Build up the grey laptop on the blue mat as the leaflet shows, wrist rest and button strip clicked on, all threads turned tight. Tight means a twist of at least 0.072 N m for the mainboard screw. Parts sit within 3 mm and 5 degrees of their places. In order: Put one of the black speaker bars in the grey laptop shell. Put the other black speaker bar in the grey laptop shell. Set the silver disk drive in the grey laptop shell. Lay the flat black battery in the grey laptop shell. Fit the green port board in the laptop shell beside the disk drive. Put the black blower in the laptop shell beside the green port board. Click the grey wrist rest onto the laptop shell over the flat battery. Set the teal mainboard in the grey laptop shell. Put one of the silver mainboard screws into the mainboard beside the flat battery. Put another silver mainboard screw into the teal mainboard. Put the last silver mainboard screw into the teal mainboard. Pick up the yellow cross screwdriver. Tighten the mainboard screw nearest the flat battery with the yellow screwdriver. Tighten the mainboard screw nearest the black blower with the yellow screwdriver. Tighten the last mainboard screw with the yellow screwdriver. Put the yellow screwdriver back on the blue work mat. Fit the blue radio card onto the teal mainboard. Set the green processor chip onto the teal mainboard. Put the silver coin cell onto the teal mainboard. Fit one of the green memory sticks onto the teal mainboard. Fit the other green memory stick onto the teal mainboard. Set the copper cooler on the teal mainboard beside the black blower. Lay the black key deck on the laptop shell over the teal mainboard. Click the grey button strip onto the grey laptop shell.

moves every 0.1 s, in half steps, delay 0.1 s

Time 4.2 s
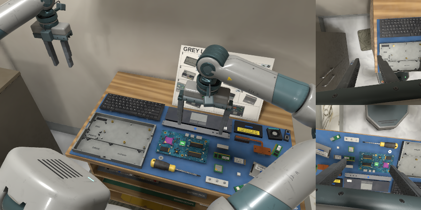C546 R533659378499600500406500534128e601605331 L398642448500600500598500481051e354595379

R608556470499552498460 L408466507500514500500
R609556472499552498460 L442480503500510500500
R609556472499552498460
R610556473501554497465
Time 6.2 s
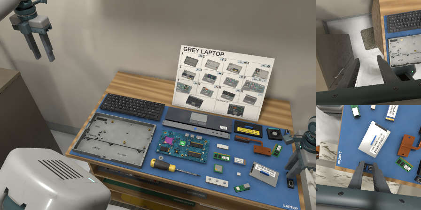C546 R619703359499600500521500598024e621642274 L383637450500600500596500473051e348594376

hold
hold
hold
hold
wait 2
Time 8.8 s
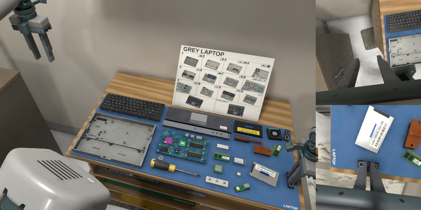C546 R623713358500600500527500596003e620643272 L383636449500600500596499473051e348594376

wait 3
R499470498
R496436498
R482398502
R462384504
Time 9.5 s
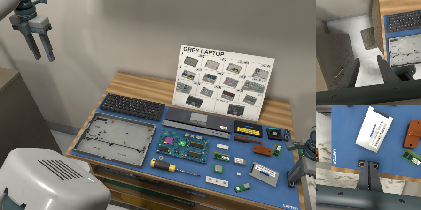C546 R623710358500600500527500596003e620643272 L383637449500600500596500473051e348594376

R423408511
R390444517
R365480522
R353498523
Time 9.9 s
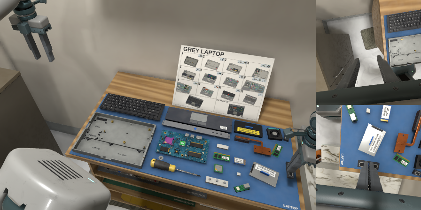C546 R614695359501600500527500596003e621641275 L383636449500600500596500473051e348594376

R350504525
R349506523
R349508523e494474584
R349508523e489466594
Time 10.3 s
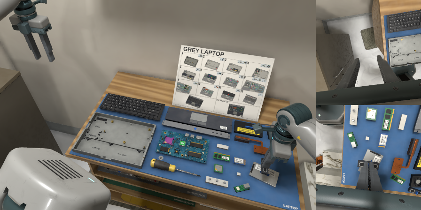C546 R591695363501600500527500596003e621639284 L383636449500600500596500473051e348594376

R349508523
R349508523
R349508523
R350508525
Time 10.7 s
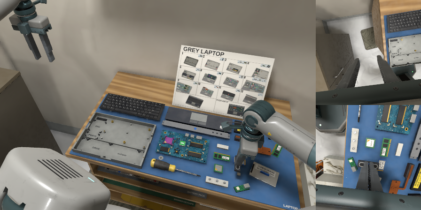C546 R568697367501600500527500596003e619634300 L383637449500600500596500473051e348594376

R350508525e452472639
R350508525e443468640
R349508523
R349508523
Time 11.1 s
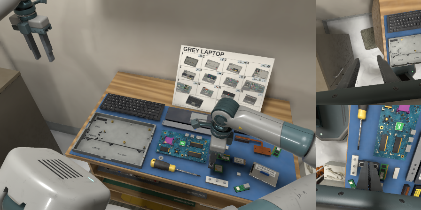C546 R544698371501600500527500596003e612629321 L383637449500600500596500473051e348594376

R349508523
R350508525e402482640
R350508525e393482634
R350508525e386486627
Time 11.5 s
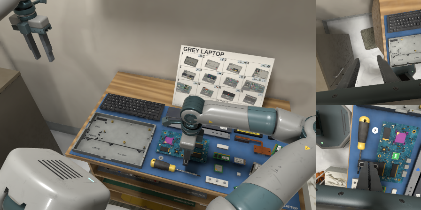C546 R521700375501600500527500596003e598625344 L383636449500600500596500473051e348594375

R350508522e375492619
R352508524e373496609
R358508522e374498596
R369508522e377502582
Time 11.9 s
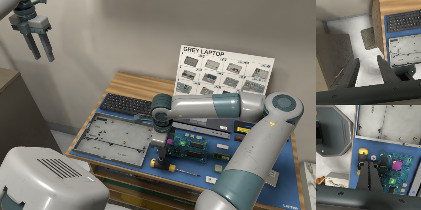C546 R497701379501600499527500596003e579623363 L383637449500600500596499473051e348594375

R395506516e401502561
R425502510
R457500505
hold
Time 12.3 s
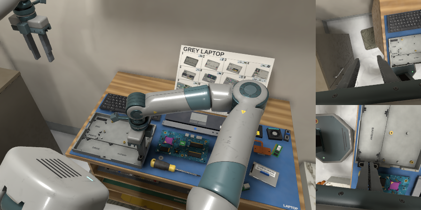C546 R478703382501600499527500596003e561622374 L383637449501600500596499473051e348594375

hold
hold
hold
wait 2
R503500498
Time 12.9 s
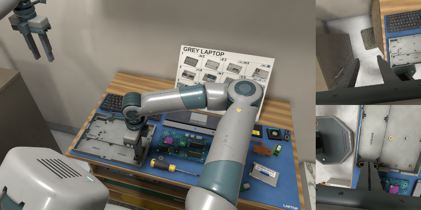C546 R476703383500600500527500596003e559622375 L383637449501600500596499473051e348594375

R505500497
hold
hold
hold
hold
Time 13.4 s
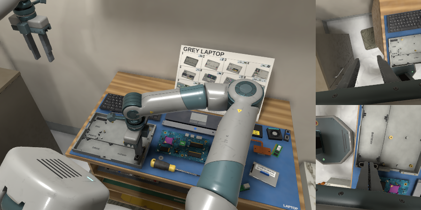C546 R476703382500600500527500596003e560622375 L383637449501600500596499473051e348594375

R501516497
R502534496
R502544496500502500500
R502542496
R502532499
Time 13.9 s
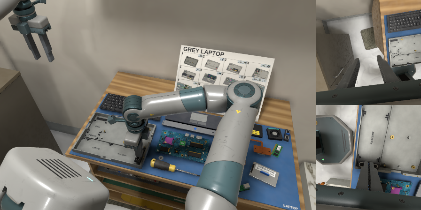C546 R477707382500600500527500596003e560625376 L383637449501600500596499473051e348594375

R501524497
hold
R501508497
hold
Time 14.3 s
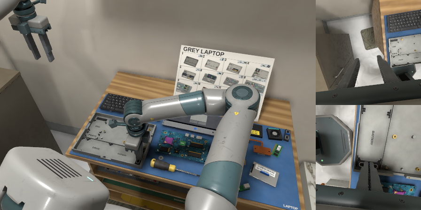C546 R476712382500600500528500596003e560628376 L383637449501600500596499473051e348594375

hold
R502500499500500500511
hold
hold
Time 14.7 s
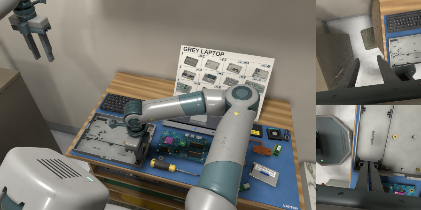C546 R476712382500600500528500596014e559629376 L383637449501600500596499473051e348594375

hold
R502494499
R502466499
R507434500
R531412503
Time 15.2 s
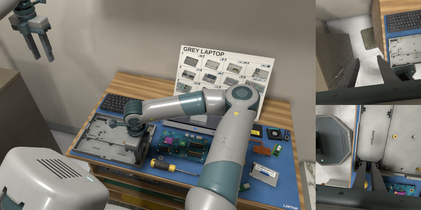C546 R477711382500600499528500596014e560628376 L383637449501600500596499473051e348594375

R563410508501502502500e563448454
R602438515500504500500
R629468518500504500510
R646494522500504500500
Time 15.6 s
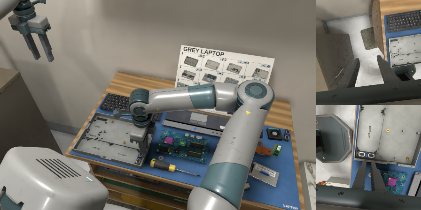C546 R484698384500600500529500596014e568620371 L382637449501600500596499473051e348594375

R651504523500506500500
R651506523e605522409
R651506523502506499500e594516407
R651506523501506497500
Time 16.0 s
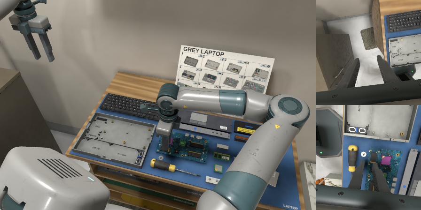C546 R507698388499600500531500595024e586623357 L383637449501600500596499473051e348594375

R651506523
R651506523499506498500
R651508523
R651508523500506500500
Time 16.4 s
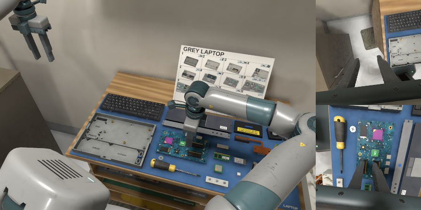C546 R531699392500600500534500594024e600626342 L383636449501600500596499473051e348594375

R651506523502506499500e542514430
R650506524
R650506524501506497500
R650506524
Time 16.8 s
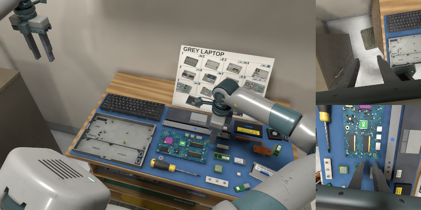C546 R558701397499600500537501593024e609630327 L383636449500600500596499473051e348594375

R651506523501506497500
R651506523
R650506524502506499500
R650506524502506499500e505504489
